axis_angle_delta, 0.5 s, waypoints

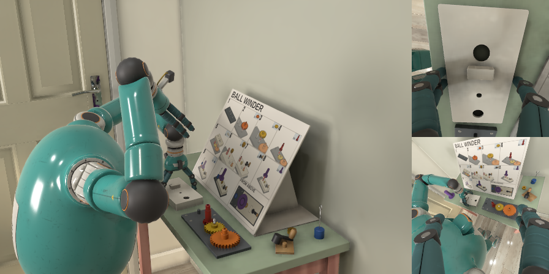R 222 -197 1336, 44 60 -67, 55 -77 -32, 126, tips 0 -75 146, 12 74 147, -12 74 147. L 329 202 924, 1 0 -100, 98 20 1, 119, tips 0 69 146, 12 -68 147, -12 -68 147. Base. Camera -34 -1433 1722, 27 90 -33, 96 -29 -3

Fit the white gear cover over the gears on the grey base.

right position: 0.0 0.0 0.0
left position: 0.0 0.0 -0.1; gripper: 10.5; thumb: 0.0 -0.5 -0.1; index: 0.0 0.9 -0.1; middle: 0.0 0.9 -0.1
base: 0.0 0.0 0.0
